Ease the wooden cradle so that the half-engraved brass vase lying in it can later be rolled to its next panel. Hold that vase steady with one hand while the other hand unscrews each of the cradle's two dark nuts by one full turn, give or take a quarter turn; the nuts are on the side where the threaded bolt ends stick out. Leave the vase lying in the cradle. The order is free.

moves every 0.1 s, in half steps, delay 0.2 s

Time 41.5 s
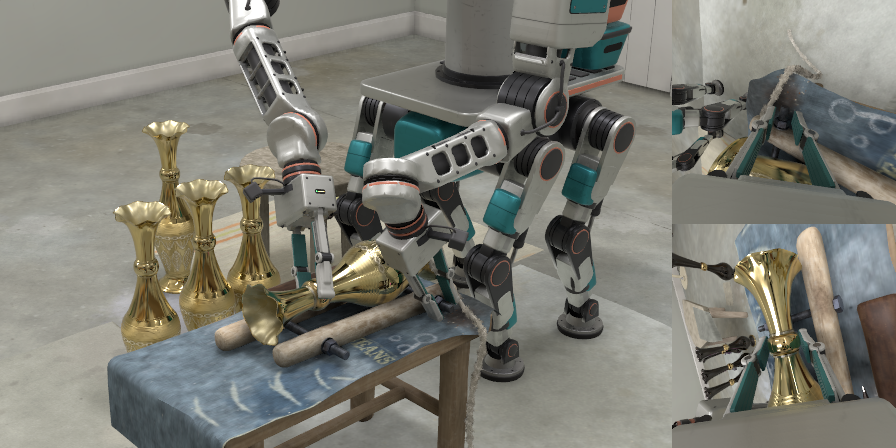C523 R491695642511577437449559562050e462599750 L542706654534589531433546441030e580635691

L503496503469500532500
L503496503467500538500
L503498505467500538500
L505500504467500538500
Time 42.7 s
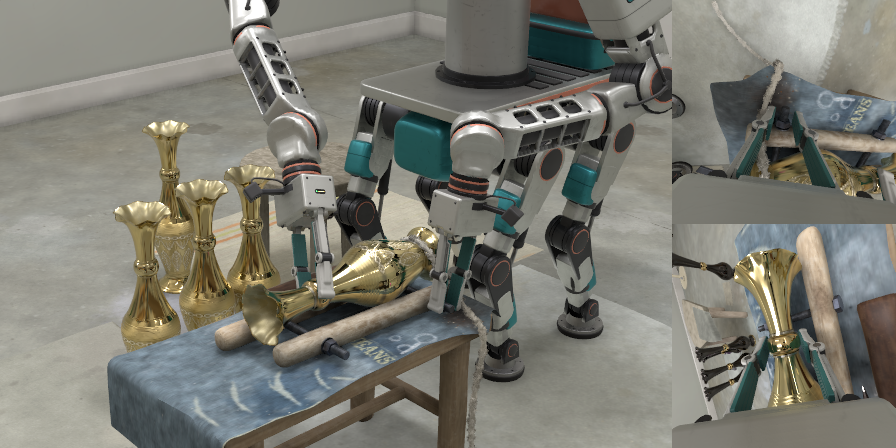C523 R491695642511577437449559563050e461599750 L544706655481596482428474436030e631629704

L500502500
L500502500499500502480
L500502500500500500500
hold
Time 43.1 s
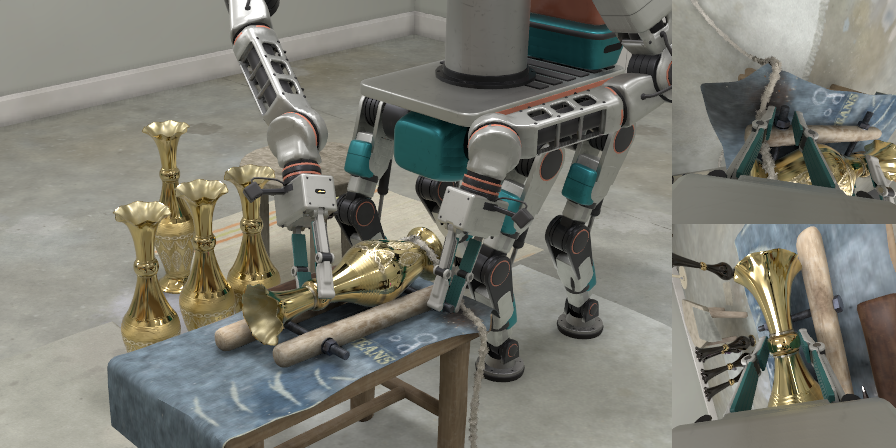C523 R491695642511577437449559563050e461599750 L544706656471592474431461439030e638626707

hold
L501498498501500498500
L499498498510498488500e473514494
L499498498522498475500
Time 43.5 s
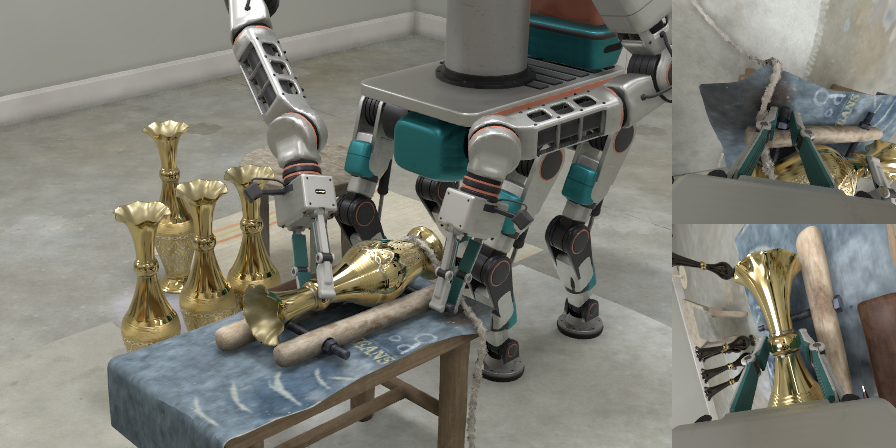C523 R491696642511577437449559562050e461599750 L544707656471592474431461439021e637626707

L497498495531500468500
L497498495532500464500
L497500495532500464500
L497500497532498464500
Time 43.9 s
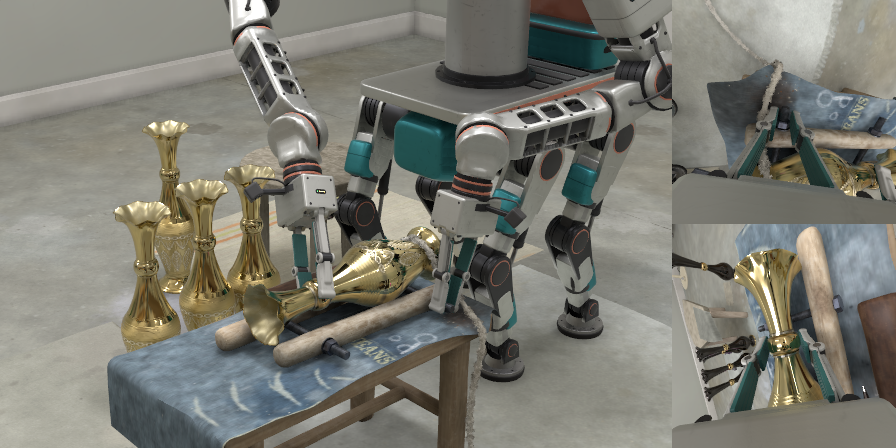C523 R491695642511576436449559562050e461599751 L544706655482597484428476435021e630630704

L497500495533498462500e380526476
L497500495533498462500
L495500494533500462500
L495500494532500464500
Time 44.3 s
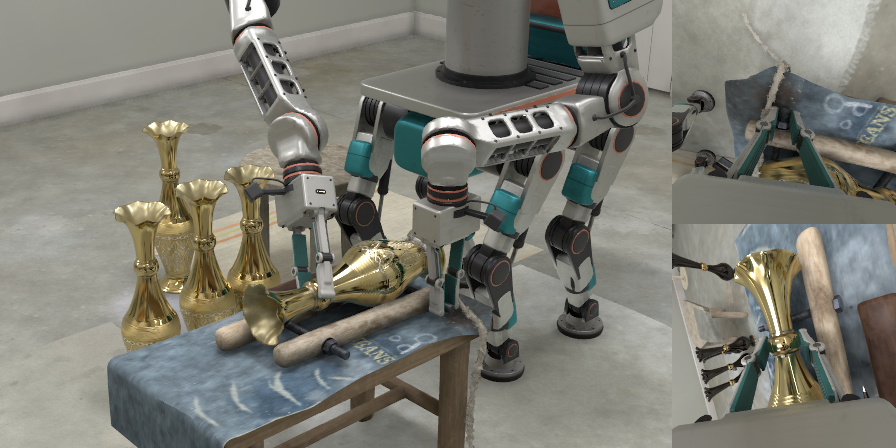C523 R491695642511576436449559562050e462599751 L543706655503600504425505433021e612635698

L497502495529500465500
L497502497526500468510
L497500497517500478509
hold
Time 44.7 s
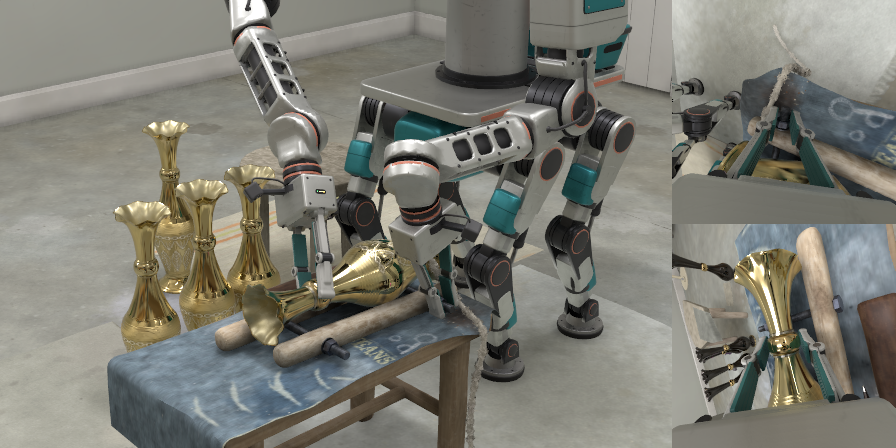C523 R491695642511576436449559563050e462599751 L543707654525594523430534437021e590636693

hold
hold
hold
hold
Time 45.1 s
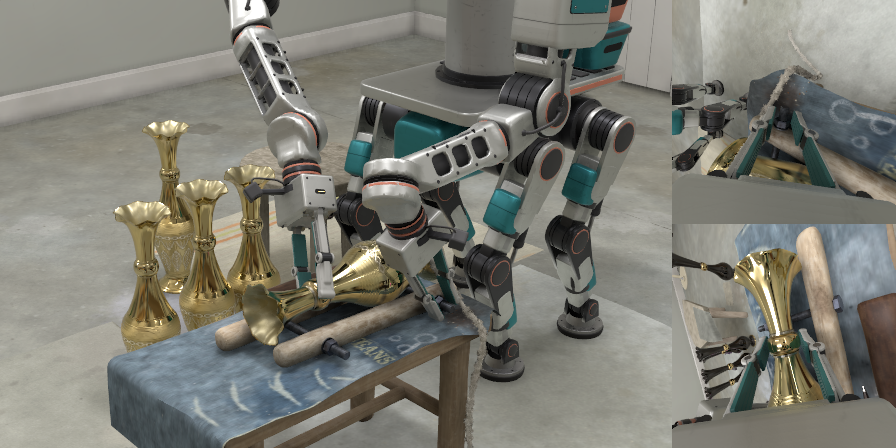C523 R491695642511577437449559563050e461599750 L542706654534589530434546441030e581635691

L502498501490500514500
L504496501478500525500
L507496504469500534500
L505496504468500536500
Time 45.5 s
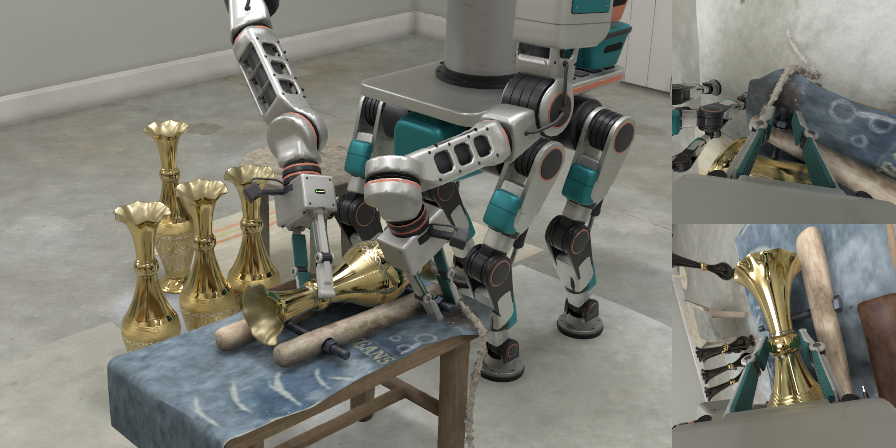C523 R491696642511577437449559563050e461599750 L542706654531591528432541439030e582635691

L505498506467500538500
L503500503467500538500
L503500505467500538500
L503500503467500538500
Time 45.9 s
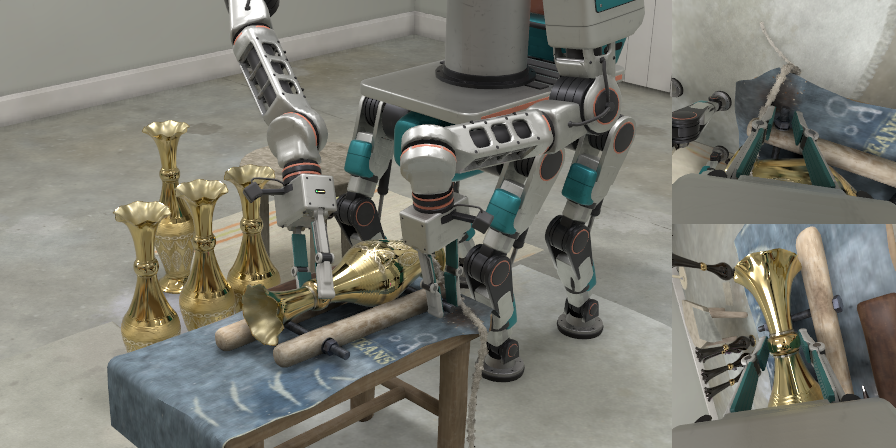C523 R491695642511577437449559563050e461599750 L543706655510599509426513434030e603636696

L503500505467500538500
L503500503467500538500
L503502503468500536500
L503502503471500533500e574466537
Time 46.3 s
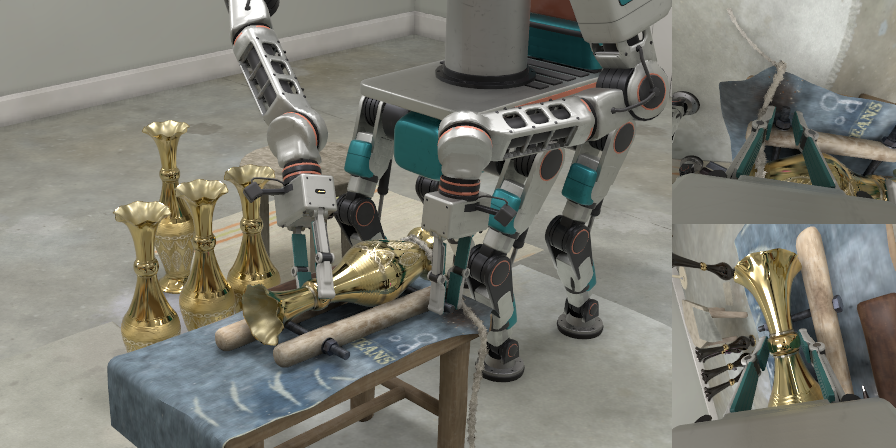C523 R491695642511577437449559563050e461599750 L544706655488599489427484434030e623632701

L501502502480500523500
hold
hold
L500502500500500500480
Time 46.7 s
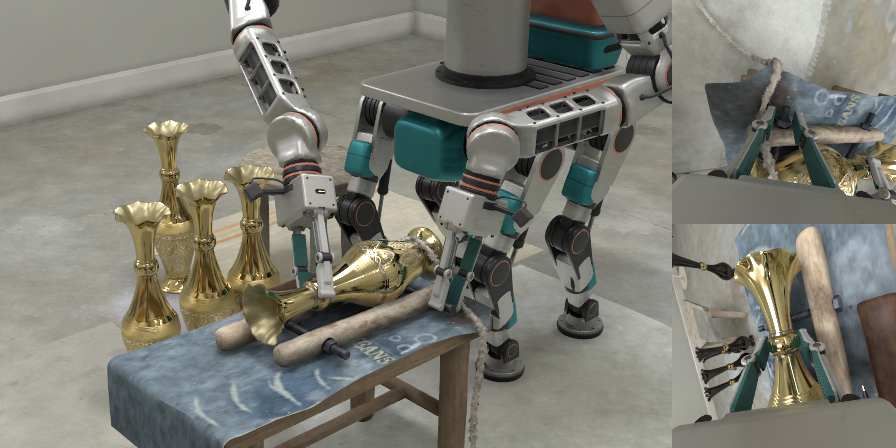C523 R491695642511577437449559563050e461599750 L544706656472593475431462438030e637626707

L500502500500500500500
hold
hold
hold
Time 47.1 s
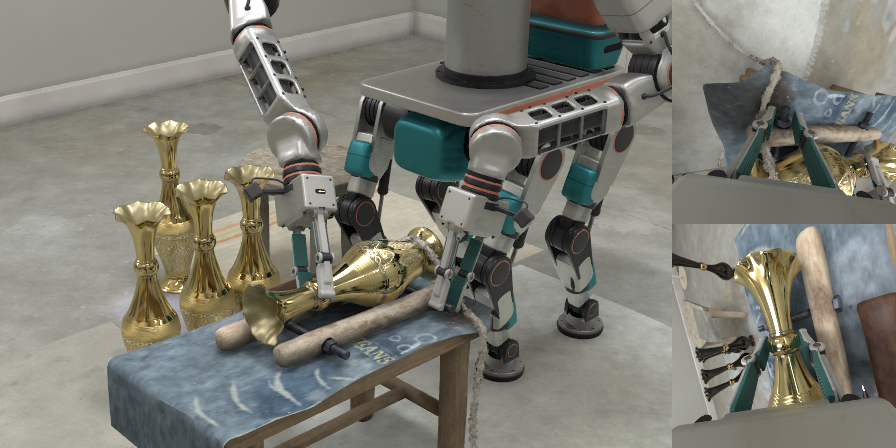C523 R491695642511577437449559563050e461599750 L544706656471592474431461438024e638626707

hold
L500502500501500498500
L501502498510500486500
L499502498522500475500
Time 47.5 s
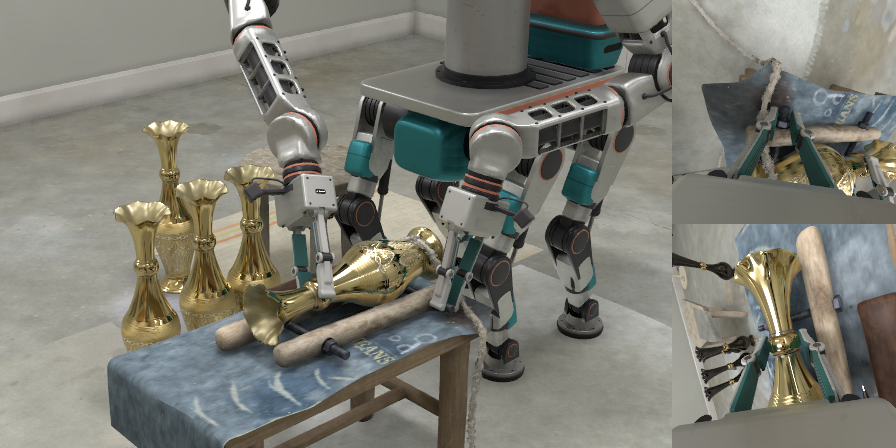C523 R491695642511577437449559563050e461599750 L544706656471592474431461439021e638626707

L497502497531500466500
L497504497532500464500
L497504497533500462500
L497504497533498462500
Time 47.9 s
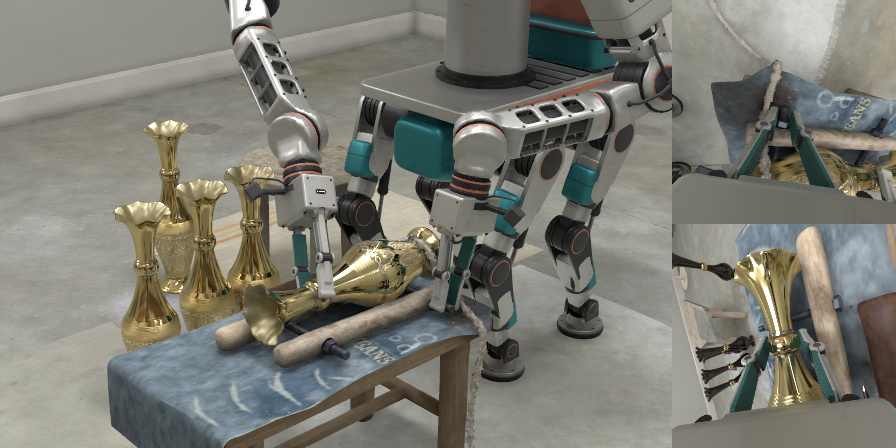C523 R491695642511576437449559563050e461600751 L544706655484598486427479435021e631629703

L499504498533498462500
L499504498533498462500
L499506498533500462500e375512477
L499506498533500462500
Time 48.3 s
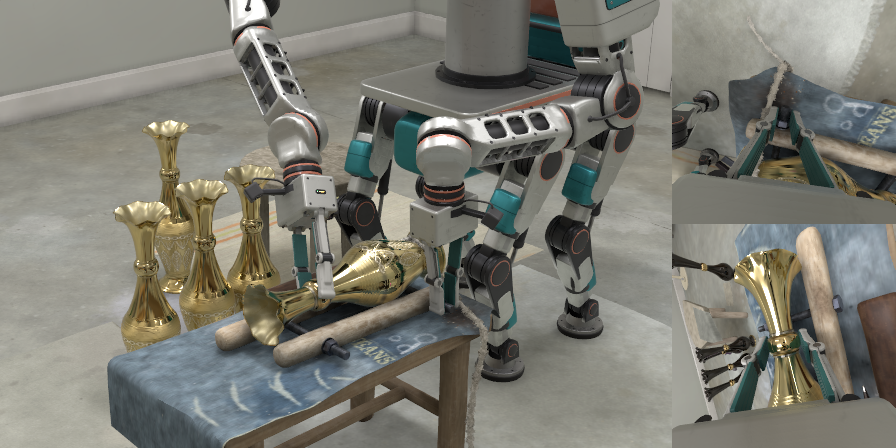C523 R491696642511576437449559563050e462600751 L543706655506600506426508434021e612635697

L499506498532500464500
L499506498528500469510
L500504500519500479509
L502504501
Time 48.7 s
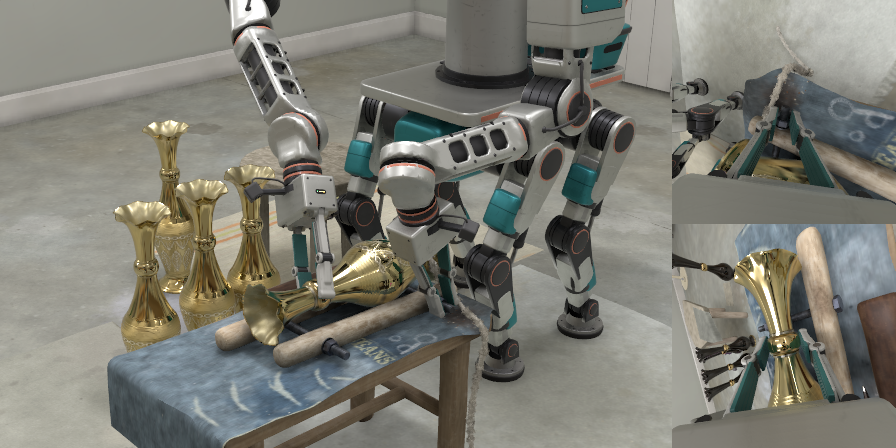C523 R491696642511577437449559563050e462600751 L542706654527593525431537438021e591636693

hold
L500500500498500501500
L500500500488500511500
L502498501478500525500
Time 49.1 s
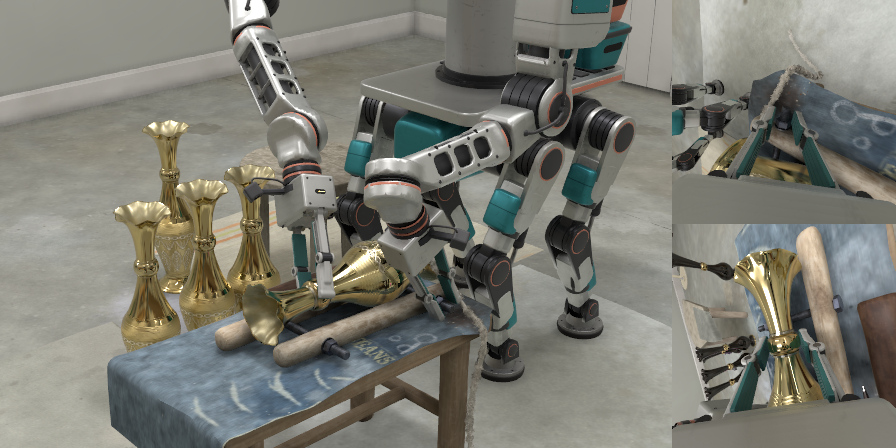C523 R491695642511577437449559563050e461599750 L543706654534589531434545441030e582635691

L504496501469500532500
L505496504467500538500
L503498505467500538500
L505500506467500538500
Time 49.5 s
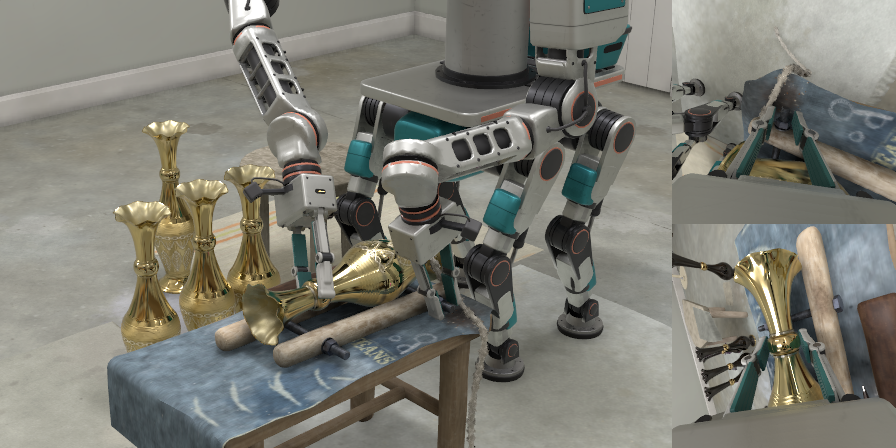C523 R491695642511577437449559563050e461599750 L543706654521596518429528436030e593636693

L503500505467500538500
L505502504467500538500
L505502504467500538500
L503502503467500538500
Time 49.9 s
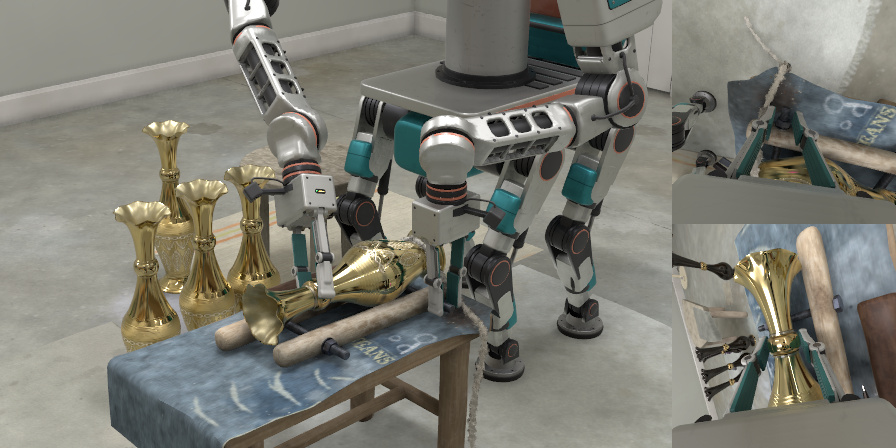C523 R491695642511577437449559563050e461599750 L544706655499600499426499433030e614634698

L503502503468500536500
L501502502471500533500
L501502502480500523500
hold
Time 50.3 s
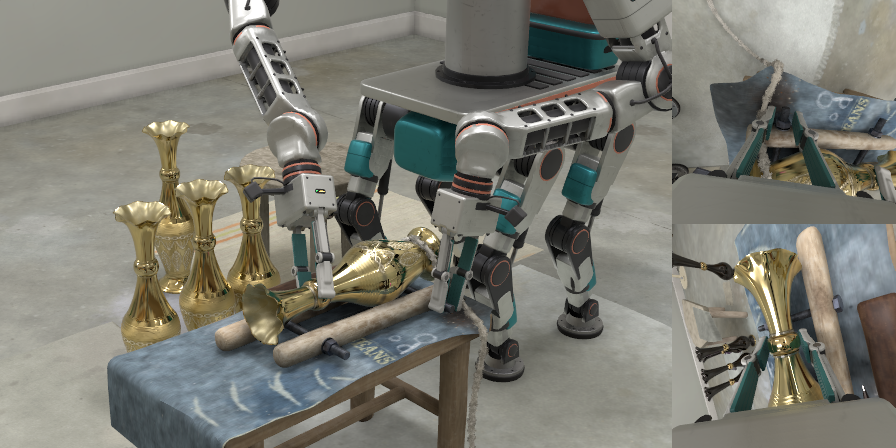C523 R491695642511577437449559563050e461599750 L544706656478595480429470436030e632629703

hold
L500502500500500500480
hold
hold
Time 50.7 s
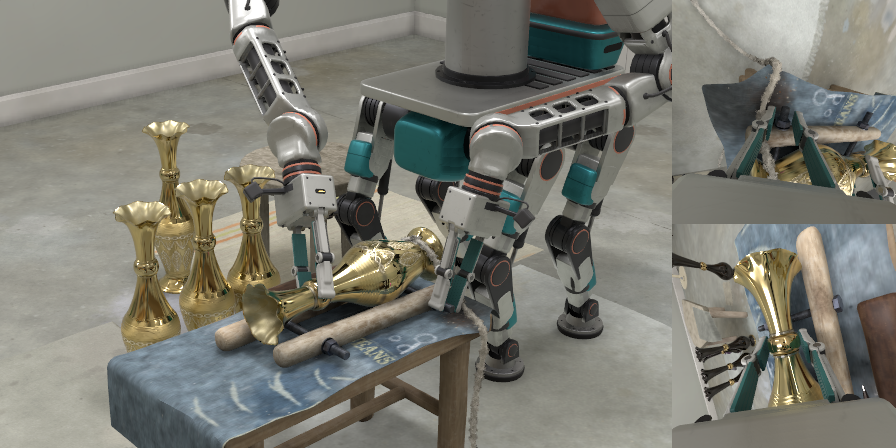C523 R491695642511577437449559563050e461599750 L544706656471592474431461439030e638625706

hold
hold
hold
L499500502501500498500
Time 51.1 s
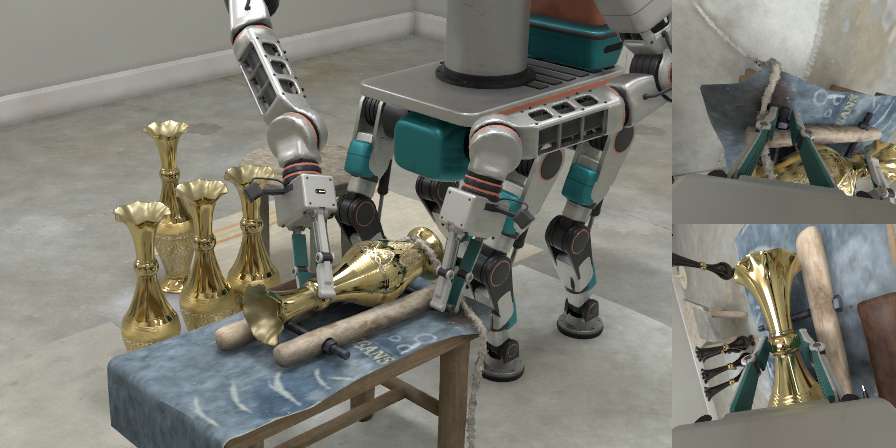C523 R491695642511577437449559563050e461599750 L544706656471592474431461439021e638626706

L500502500510500488500
L498502499522500475500
L497502497531500466500e418538469
L497502497534500462500
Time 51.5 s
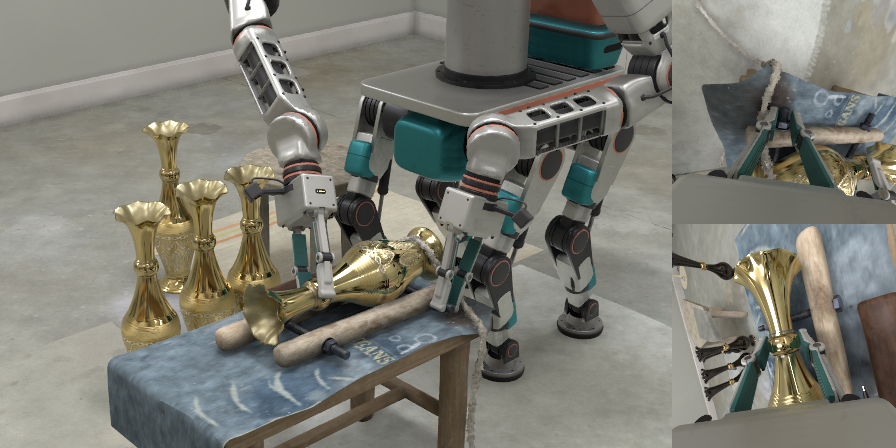C523 R491695642511577437449559563050e461599750 L544706656474594476430465438021e637626705

L497502497534500464500
L497502497532500464500
L499504498532498464500
L499504498533498462500
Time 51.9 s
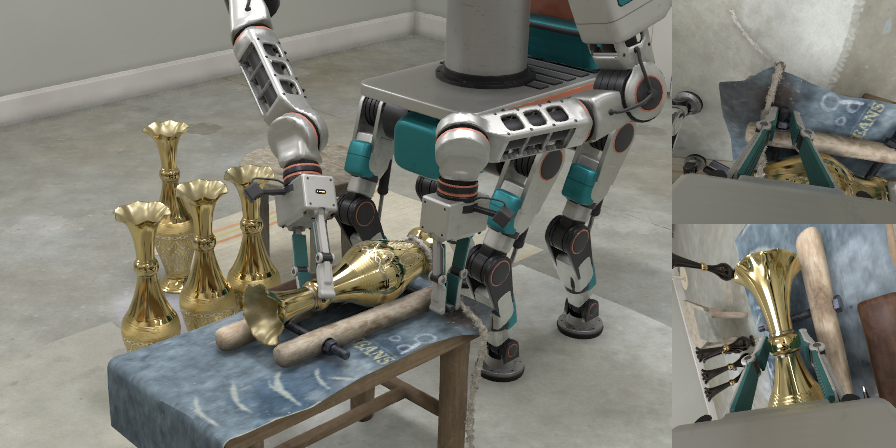C523 R491696642511576437449559563050e462600751 L544706655495600496425494434021e622632700

L499504498533498462500
L499504498533500462500
L499504498532500464500
L499504498528500469510
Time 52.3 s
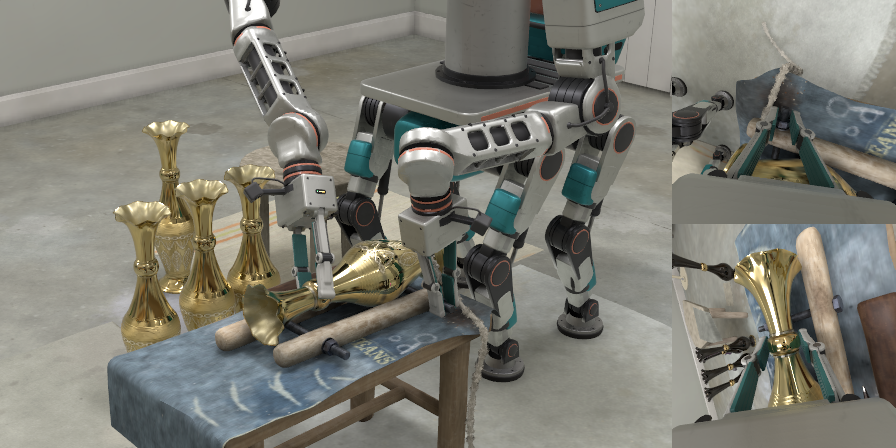C523 R491696642511576436449559563050e462600751 L543706654517597516428523435021e602636694

L498504499519500479509
hold
hold
hold
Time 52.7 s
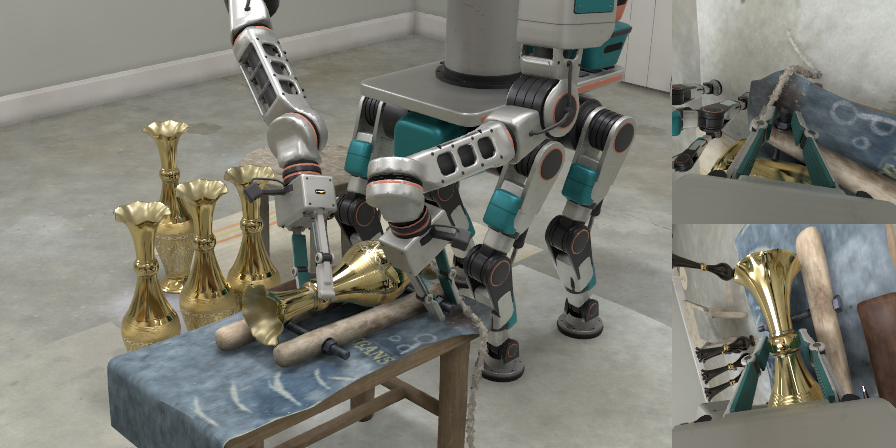C523 R491696642511577437449559563050e461599750 L543707654533589530433545441030e584635690

hold
hold
L502498501488500511500
L502496501478500525500
L506496502469500534500
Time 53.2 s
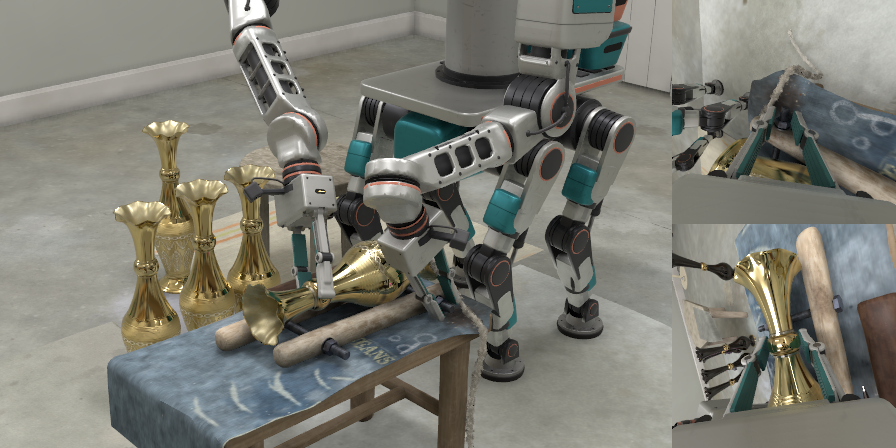C523 R491695642511577437449559563050e461599750 L542706654534589530434545440030e583635689

L504496501467500538500
L505500504467500538500
L505500506467500538500
L505500506468500536500e615480535
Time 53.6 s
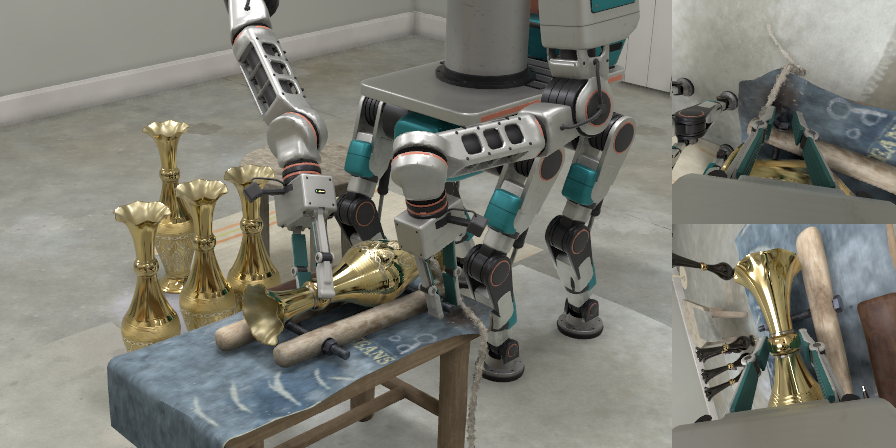C523 R491695642511577437449559563050e461599750 L543706654516598514427521435030e599636693

L503500505468500536500
L503500503467500538500
L503502503467500538500
L503502503468500536500
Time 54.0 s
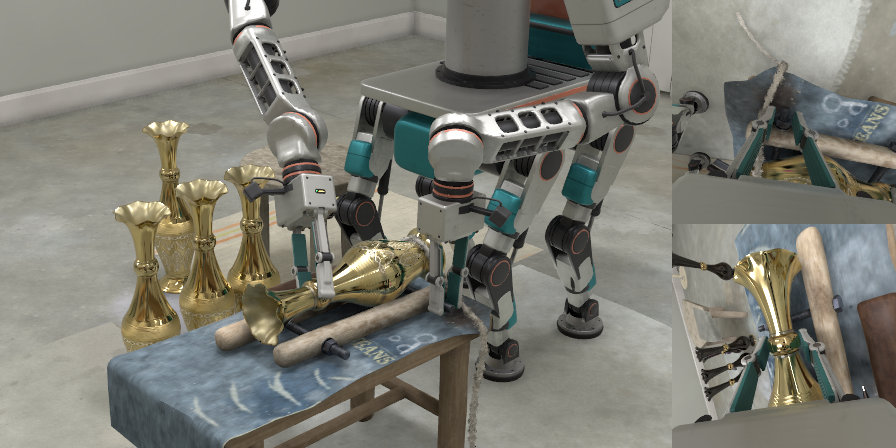C523 R491695642511577437449559563050e461599750 L544706655494600494426492433030e619633699

L501504502471500533500
L501502502480500523500
hold
hold
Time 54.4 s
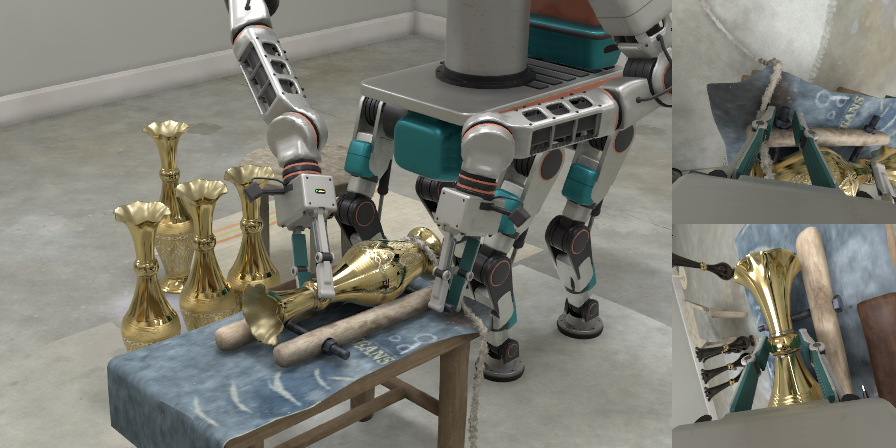C523 R491695642511577437449559563050e461599750 L544706656474594477430465437030e635627704

L500502500498500501480
hold
L499502502500500500500
hold
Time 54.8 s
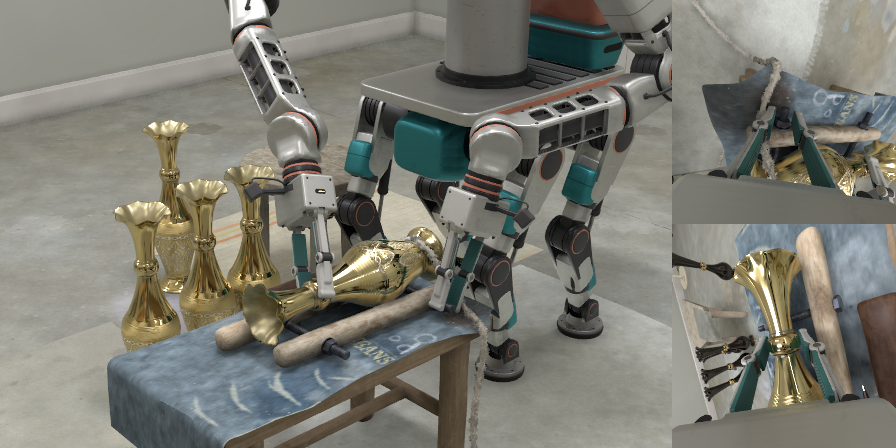C523 R491695642511577437449559563050e461599750 L544706656471592474431461439023e638625705

L500502500503500497500
L498504499512500487500
L499504498522500475500
L497504497531500468500
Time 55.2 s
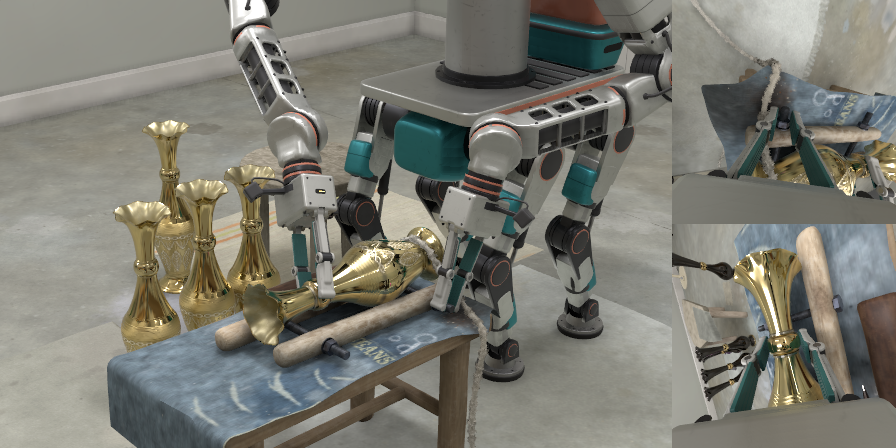C523 R491695642511577437449559563050e461599750 L544706656472592474431462439021e638625706

L497504497532500464500e402540470
L497504497533498462500
L497504497533498462500
L497504497534500462500
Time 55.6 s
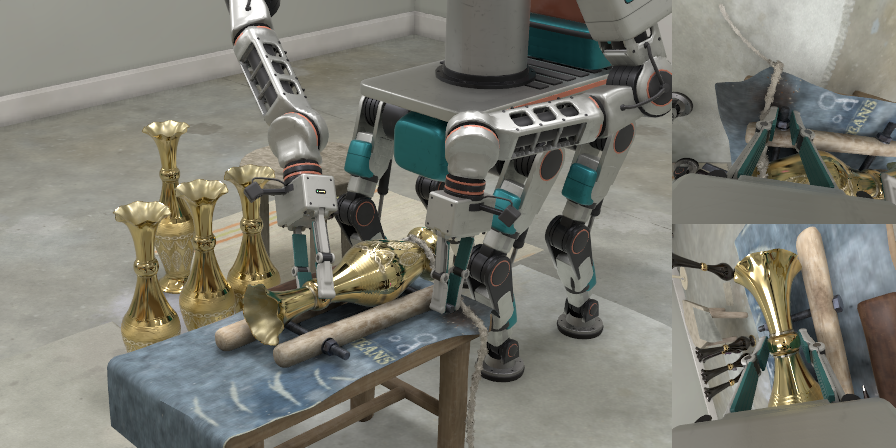C523 R491695642511577437449559563050e462599750 L544706655489599491426486434021e627630700

L497506497534500462500
L497506497534500462500
L499506498532500464500
L499506498529500465500
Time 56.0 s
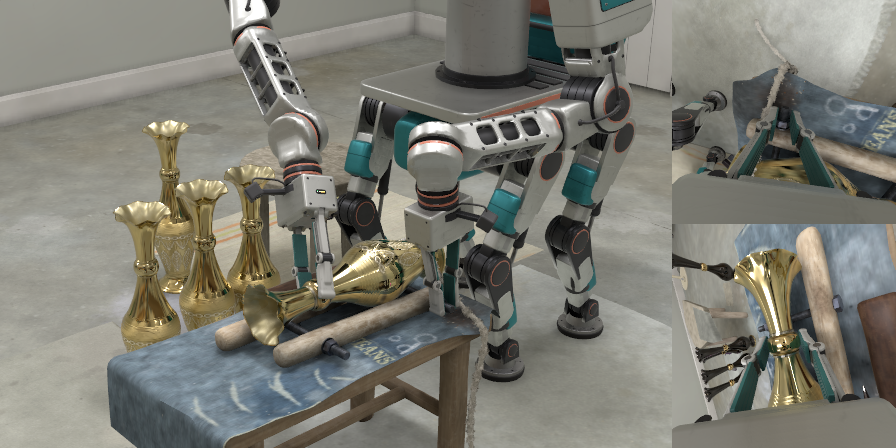C523 R491696642511577437449559563050e461600751 L543706654512599511426516434021e607636695

L498506499526500468510
L500506500518500476509
hold
L501504502
